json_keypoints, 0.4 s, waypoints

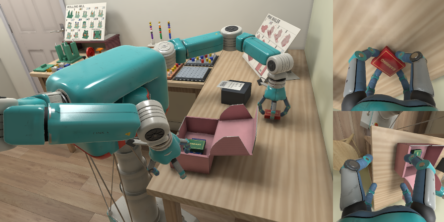R 400 -130 135, -15 37 -92, 38 88 29, 89, tips 0 -52 123, 51 0 123, 0 51 123, -51 0 123. L 501 395 34, 0 -1 -100, -31 95 -1, 45, tips 0 29 123, 34 0 123, 0 -30 123, -35 0 123. Base. Camera 749 -489 609, -59 62 -52, 76 64 -11
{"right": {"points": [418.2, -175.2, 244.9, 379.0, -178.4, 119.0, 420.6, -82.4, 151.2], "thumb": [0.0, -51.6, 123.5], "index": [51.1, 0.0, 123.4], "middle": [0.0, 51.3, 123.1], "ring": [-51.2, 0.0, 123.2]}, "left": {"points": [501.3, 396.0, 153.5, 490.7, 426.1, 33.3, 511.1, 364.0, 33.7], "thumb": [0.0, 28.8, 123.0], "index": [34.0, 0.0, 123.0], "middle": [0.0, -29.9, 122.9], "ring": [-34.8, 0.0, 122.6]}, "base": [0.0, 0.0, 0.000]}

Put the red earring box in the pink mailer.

{"right": {"points": [418.2, -175.3, 244.9, 379.0, -178.6, 119.0, 420.7, -82.4, 151.2], "thumb": [0.0, -51.8, 123.4], "index": [52.2, 0.0, 123.3], "middle": [0.0, 51.4, 122.9], "ring": [-51.5, 0.0, 123.2]}, "left": {"points": [501.4, 396.4, 213.7, 493.0, 419.4, 93.6, 508.7, 371.2, 93.9], "thumb": [0.0, 23.4, 121.5], "index": [24.7, 0.0, 120.5], "middle": [0.0, -21.8, 120.6], "ring": [-26.3, 0.0, 120.7]}}
